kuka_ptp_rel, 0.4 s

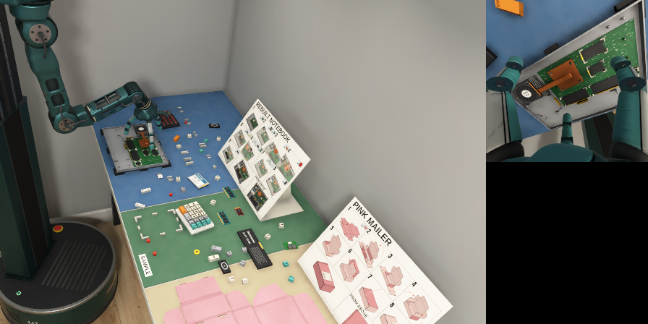R joints -36 1 111 16 -75 156, 354 240 63, 0 0 -100, -48 -88 0, 148, tips 0 -83 153, 72 41 153, -72 41 153. Torso joints 755. Base. Camera 768 -1240 1139, 0 79 -61, 99 10 14

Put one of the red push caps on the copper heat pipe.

PTP_REL {A1 -0.11, A2 0.92, A3 -1.22, A4 2.35, A5 -0.82, A6 -3.65}
GRIP(136.7)
SET_thumb({thumb_x 0.0, thumb_y 13.8, thumb_z 0.1})
SET_index({index_x -7.0, index_y -4.1, index_z -0.3})
SET_middle({middle_x 7.0, middle_y -4.1, middle_z 0.2})
